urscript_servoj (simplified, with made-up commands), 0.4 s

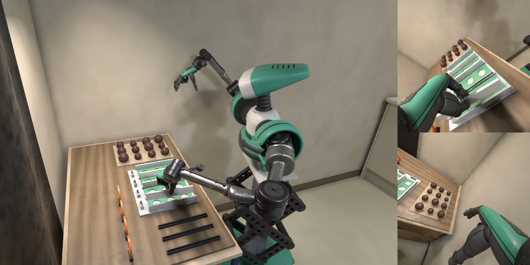R joints -43 83 96 117 94 -98 20, 366 -417 1192, 0 0 -100, 100 0 0, 96, tips 15 -12 123, 23 106 124, 6 106 125, -10 40 67, -21 39 60. L joints 78 69 -70 104 114 -63 -49, 479 206 957, 2 -8 -100, -25 97 -8, 1, tips 15 -37 125, 23 -52 126, 6 -53 125, -10 -43 56, -22 -42 51. Torso joints 242. Base. Camera 501 1096 1681, -13 -88 -45, -99 12 4
right: servoj([-0.7428, 1.4462, 1.6767, 2.0375, 1.6370, -1.7169, 0.3461])
right: rq_move(0)
right: set_thumb([0.015, -0.012, 0.123])
right: set_index([0.023, 0.106, 0.124])
right: set_middle([0.006, 0.106, 0.125])
right: set_ring([-0.010, 0.040, 0.067])
right: set_little([-0.021, 0.039, 0.060])
left: servoj([1.3623, 1.1985, -1.2226, 1.8070, 1.9882, -1.1081, -0.8491])
left: rq_move(253)
left: set_thumb([0.015, -0.037, 0.125])
left: set_index([0.023, -0.052, 0.126])
left: set_middle([0.006, -0.053, 0.125])
left: set_ring([-0.010, -0.043, 0.056])
left: set_little([-0.022, -0.042, 0.051])
set_torso([0.242])
set_base([0.000, 0.000, 0.0000])

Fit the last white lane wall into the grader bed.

right: servoj([-0.7423, 1.4457, 1.6771, 2.0385, 1.6378, -1.7174, 0.3469])
right: set_little([-0.021, 0.039, 0.059])
left: servoj([1.3790, 1.0074, -1.2393, 1.7478, 1.8697, -1.0680, -0.7159])
left: rq_move(255)
left: set_thumb([0.017, -0.055, 0.118])
left: set_index([0.021, -0.042, 0.122])
left: set_middle([0.005, -0.045, 0.121])
left: set_ring([-0.010, -0.044, 0.055])
left: set_little([-0.022, -0.042, 0.050])
set_base([0.000, 0.000, -0.0003])
